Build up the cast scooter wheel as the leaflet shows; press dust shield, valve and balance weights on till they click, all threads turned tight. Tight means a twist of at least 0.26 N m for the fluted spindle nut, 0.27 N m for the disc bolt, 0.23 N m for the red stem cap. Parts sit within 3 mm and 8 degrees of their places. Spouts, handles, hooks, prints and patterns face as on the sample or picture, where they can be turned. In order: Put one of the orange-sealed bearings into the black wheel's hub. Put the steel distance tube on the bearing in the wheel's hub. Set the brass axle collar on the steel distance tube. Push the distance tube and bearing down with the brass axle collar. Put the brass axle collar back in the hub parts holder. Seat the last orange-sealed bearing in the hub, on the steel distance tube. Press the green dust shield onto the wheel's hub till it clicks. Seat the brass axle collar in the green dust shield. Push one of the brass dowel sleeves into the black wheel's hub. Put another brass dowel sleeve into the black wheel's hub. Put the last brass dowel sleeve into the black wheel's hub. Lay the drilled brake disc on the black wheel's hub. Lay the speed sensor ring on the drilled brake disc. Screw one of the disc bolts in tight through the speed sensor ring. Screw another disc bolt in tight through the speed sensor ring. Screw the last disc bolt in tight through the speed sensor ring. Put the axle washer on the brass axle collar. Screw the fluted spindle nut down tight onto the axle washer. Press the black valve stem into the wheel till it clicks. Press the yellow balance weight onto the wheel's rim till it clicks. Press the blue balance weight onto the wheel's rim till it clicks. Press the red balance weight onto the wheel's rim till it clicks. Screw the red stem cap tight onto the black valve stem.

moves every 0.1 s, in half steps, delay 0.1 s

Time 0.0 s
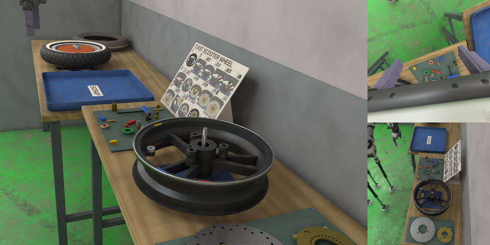C522 R388556534501600500478500598110e301524544

hold
B501498501
B505494502
B511489504
B517483506
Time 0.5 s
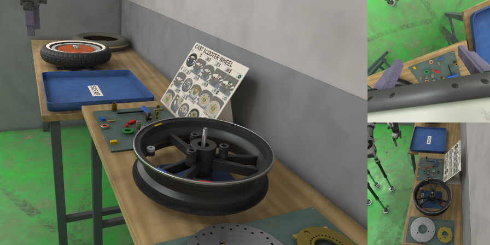C522 R390556533501600500478500598110e303524542

B522478508
B526473509
B530469511
B533466512
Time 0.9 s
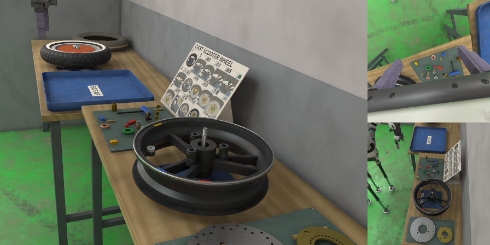C522 R401556527501600500475500597110e314524534

B536463513
B539461514
B540460515
B540459515
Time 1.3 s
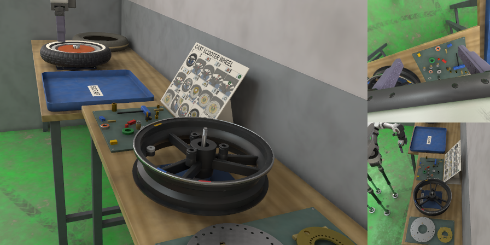C522 R418556519501600500471500596110e331524522

B540459515
B539460514
B538461514
B536464513
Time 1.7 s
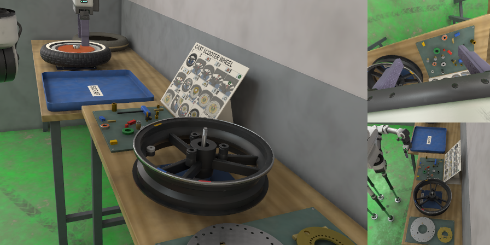C522 R436556512501600500467500594110e349524511

B532467512
B528471510
B524475509
B520480507
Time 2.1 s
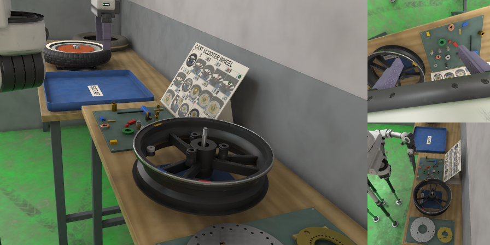C522 R450556506500600500464500593110e363524503

B515485505
B509491503
B503496502
hold
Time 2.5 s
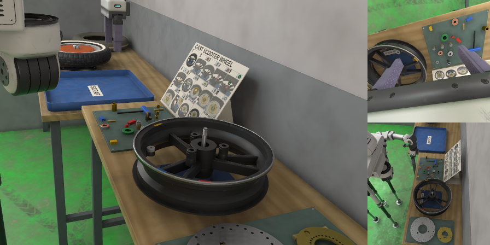C522 R455556505500600500463500593110e368524501

hold
hold
hold
R505510504500498500460
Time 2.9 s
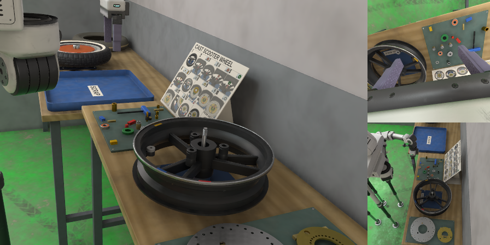C522 R454556505501600500463500593110e367524501

R512524509500494500460
R524546516500490500460
R534562524500486500500
R541576528500484500500e527512525
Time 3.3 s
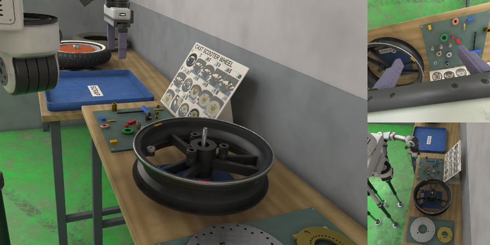C522 R458563508500600500458500591101e369525503

R544582530501482498460e531514527
R546586530501480498464
R547586533500480500500
R547586533500482500500
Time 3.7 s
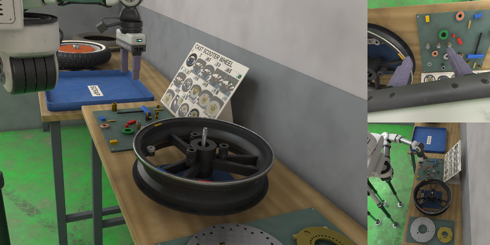C522 R469584515500600499444500583070e378531511

R546586530501482498500
R546586530501480498500
R547586533503480499500
R547586533503480499500
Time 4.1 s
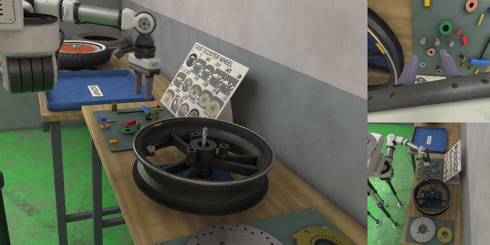C522 R479603522500600500432500574044e388539518

R546584530501482498500
R541578528500484500500
R534570524500486500500
R522554515501490498500
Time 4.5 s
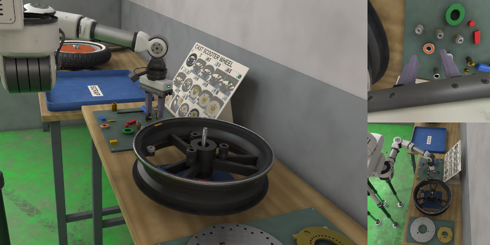C522 R488621528500600499424500565044e398547522

R509534505
R502516501
hold
hold
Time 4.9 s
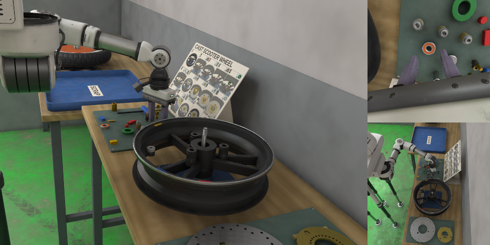C522 R489626529501600500423501563044e400550523

hold
R500510500
R498524499
R498536499
R500542500502500501500
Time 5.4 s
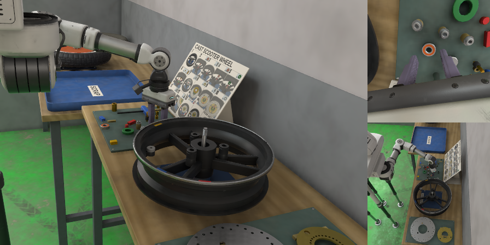C522 R489629529500600500423500563044e400552523

R500534500
R500522500
hold
R500502500
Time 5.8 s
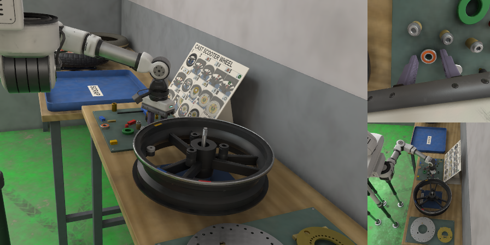C522 R489636529500600501423500563044e401555523

R500500500500500500460
R500500500500500500460
R500500500500500500460
hold
R500500500500500500466
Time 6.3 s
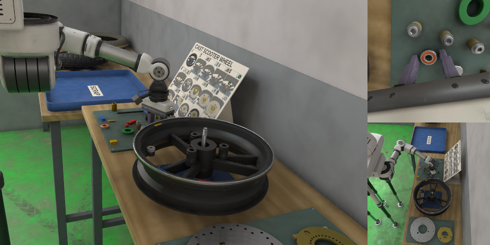C522 R489636529500600501423500563031e401555523

hold
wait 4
R500488500
R500472500
R501448498
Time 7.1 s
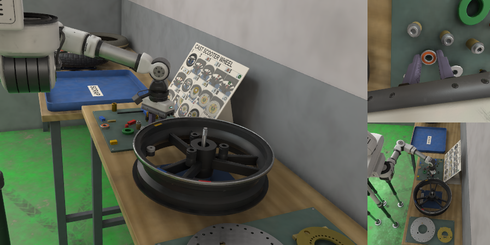C522 R489634529500600501423500563031e400553523

R501428496
R508412486
R514408475
R522414459
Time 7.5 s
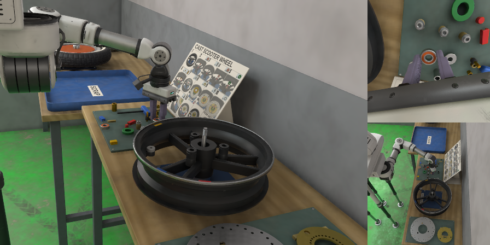C522 R490617527500600501423500563031e400544522

R530424445
R536438433
R539450425
R543460420
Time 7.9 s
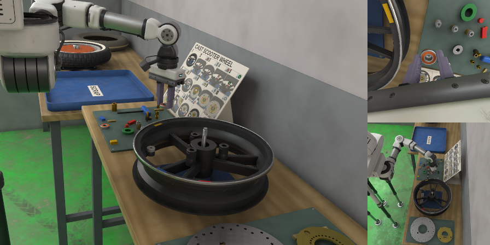C522 R497602514500600501423500563031e408535522

R545466416
R545468415
R545468415
R547468415
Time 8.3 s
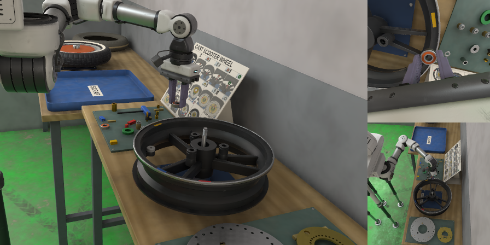C522 R507594496500600501423500563031e422530522

R546468417
R545468416
R545468416e579496483
R542472422e578512485
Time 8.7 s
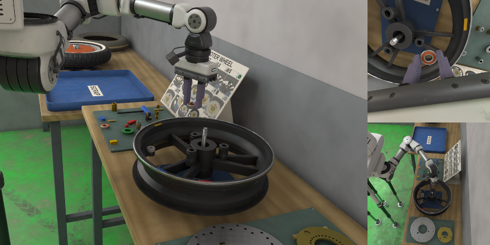C522 R517587477500600501423500563031e439526519

R536482433e568510483
R523500457
R509514482
R503514497
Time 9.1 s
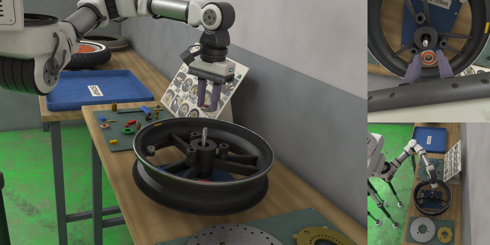C522 R524585465500600501423500563031e449528516

hold
hold
hold
R499512497
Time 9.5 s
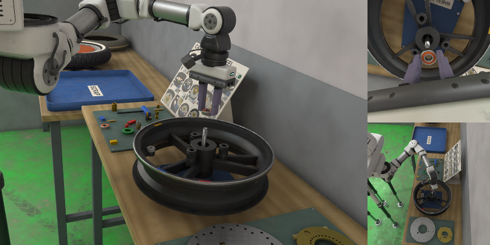C522 R524586465500600500423500563031e449529516

R500526496
R500538494
R500542496
R500534496
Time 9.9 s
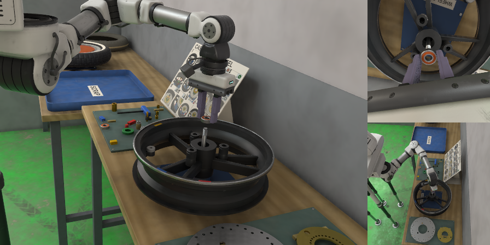C522 R524594464500600500423500563031e451532517

R498526499
R498530499
R500540500
R500546500
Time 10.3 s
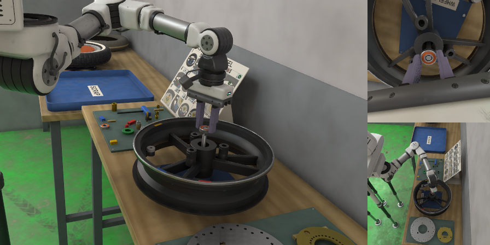C522 R524601463501600500423500563031e451535518

R500546500
R500536500
R500522500
R500510500
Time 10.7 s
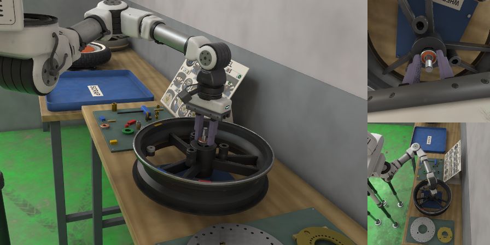C522 R524608463500600500423500563031e452539518

hold
hold
R500500500500500500511
hold
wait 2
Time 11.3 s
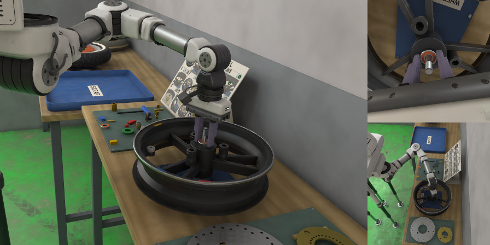C522 R524608463500600500423500563039e452539518

hold
hold
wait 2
R500488500
R500472500
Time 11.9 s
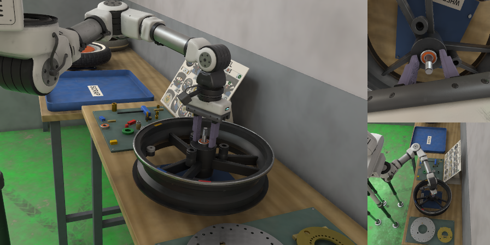C522 R524608463500600500423500563042e452538518

R500452500
R499436502
R498428506
R495432518500500500489
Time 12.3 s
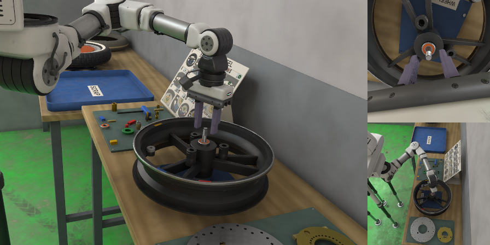C522 R524595464501600500423500563042e450532517

R487466551500498500500
R479504584500494500500
R474522601499492502500
R474524603499492502500
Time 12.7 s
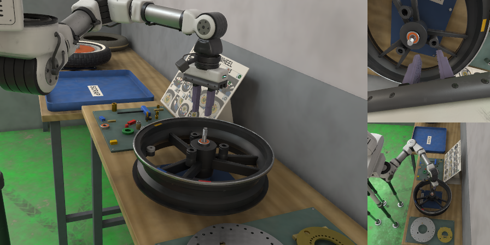C522 R519592480500600500420500561031e438533521

R472524601500492500500
R472524601500492500500
R474524601502494501500
R474524601502494501500
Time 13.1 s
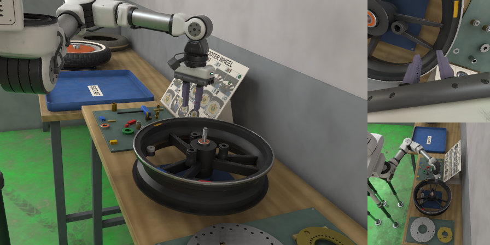C522 R513597502500600500417500556031e425538524

R474526601502492501500
R474524601500492500500
R474524601501492498500
R474526601503492499500
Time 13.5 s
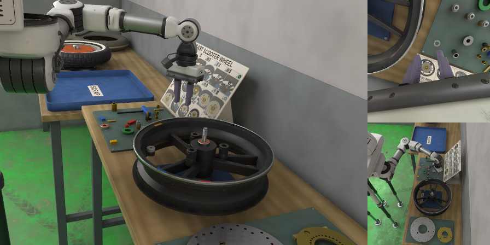C522 R507603525500600500414500551031e416542524

R475534595502494501500
R477548588500494500500
R484564565
R490572539502498501500
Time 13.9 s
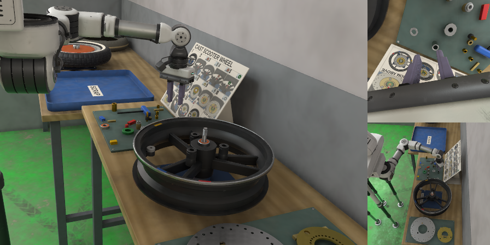C522 R502613543500600500412500548031e413548525

R495560518502498501500
R500540504
R500518500
hold
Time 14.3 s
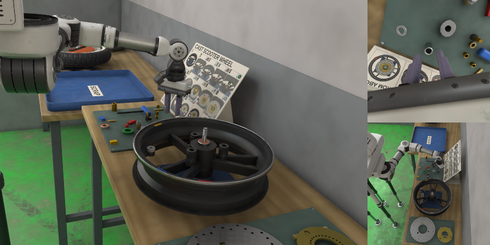C522 R501623545500600500412499547031e414553525

hold
hold
R500510500
R500520500
R500528500
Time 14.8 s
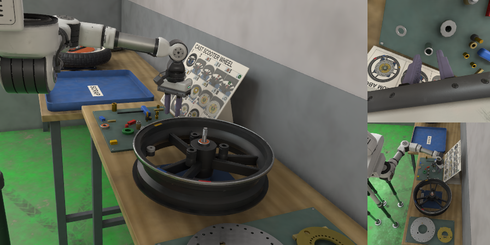C522 R501624545500600500412500547031e414554525

R500530500
R502526501
R502516501
R500508500
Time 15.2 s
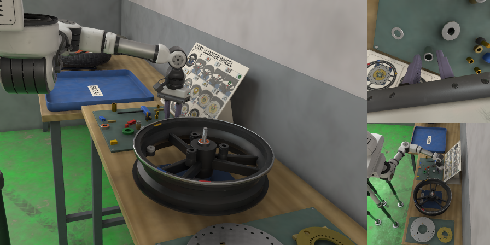C522 R501630545500600500412499547031e414557526

hold
hold
R500500500500500500469
hold
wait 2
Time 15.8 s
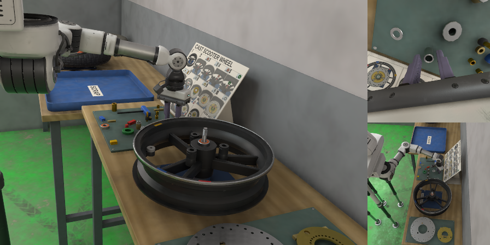C522 R501631545500600500412499547031e414557526

hold
hold
hold
hold
R500486500
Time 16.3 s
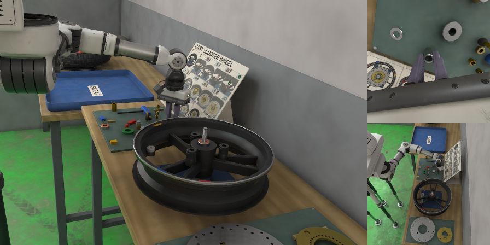C522 R501631545500600500412499547018e414557526

R501468498
R500442494
R503422486
R506410472
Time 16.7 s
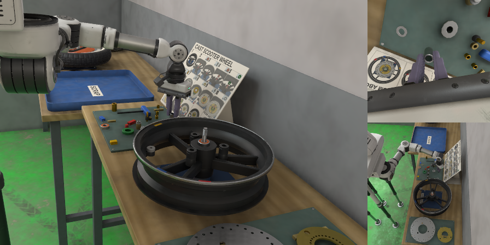C522 R502619544500600501412500547018e413551525

R513408456
R516418435
R520434420
R523450410
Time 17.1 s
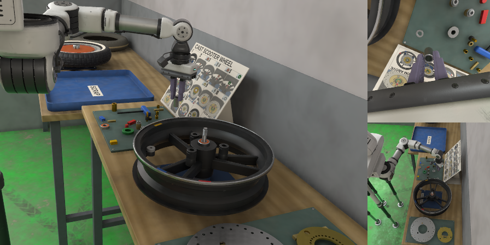C522 R505601531500600501412500547018e415541524

R526462403
R527468401
R526470399
R525472400
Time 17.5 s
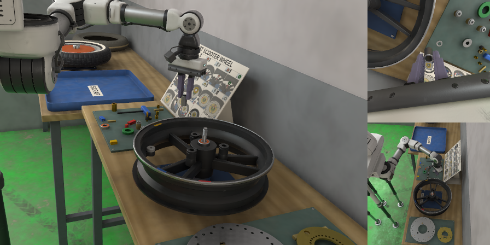C522 R511593509500600501412500547018e422535523

R527472401
R528470399
R526470399
R525470400
